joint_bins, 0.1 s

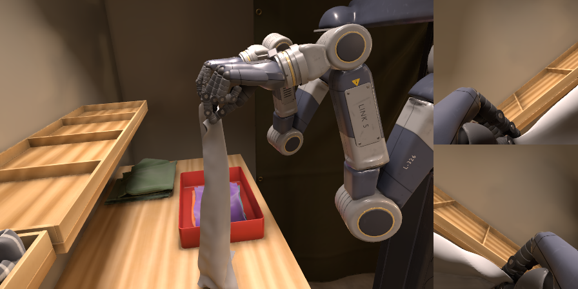R joints 2 33 -20 132 -9 -95 16, 489 -128 465, 54 4 -84, 84 0 54, 0, tips 15 42 124, 24 47 125, 6 47 125, -10 43 56, -22 41 51. L joints -10 31 -4 132 -3 -91 3, 488 115 473, 57 -9 -82, -81 13 -57, 0, tips 15 -45 124, 25 -51 126, 6 -45 123, -11 -43 56, -22 -42 51. Torso joints 713. Base. Camera 529 587 596, -8 -93 -35, -99 11 -6

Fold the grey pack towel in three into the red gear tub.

127 139 130 128 131 121 126 0 128 128 128 128 128 128 128 128 128 128 128 128 128 128 128 128 135 128 128 127 123 129 0 128 128 128 128 128 128 128 128 128 128 128 128 128 128 128 128 128 128 128
